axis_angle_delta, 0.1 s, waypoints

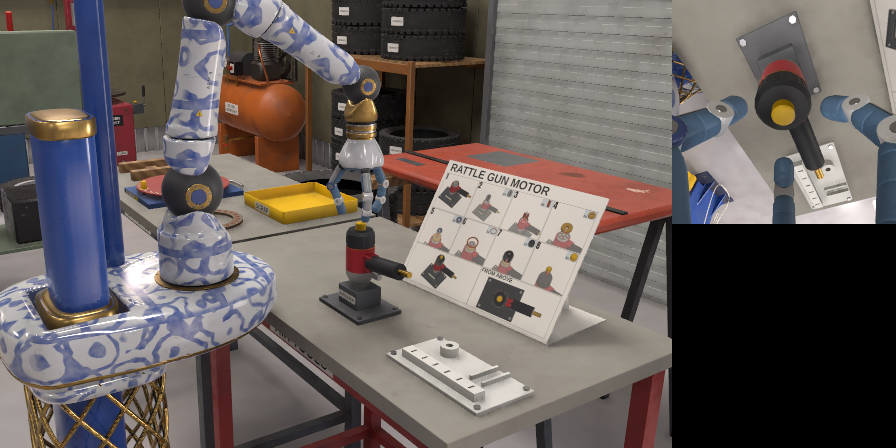R 391 -67 216, 2 0 -100, 62 -79 1, 63, tips 0 -40 147, 35 20 147, -34 19 147. Base. Camera -423 -1263 637, 51 81 -30, 85 -53 0

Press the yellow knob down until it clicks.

position: -0.8 0.5 3.0; rotation: -0.18 -0.98 0.00 4.9; gripper: 6.8; thumb: 0.0 -0.1 0.0; index: 0.2 0.1 0.0; middle: -0.2 0.1 0.0
base: 0.0 0.0 0.0
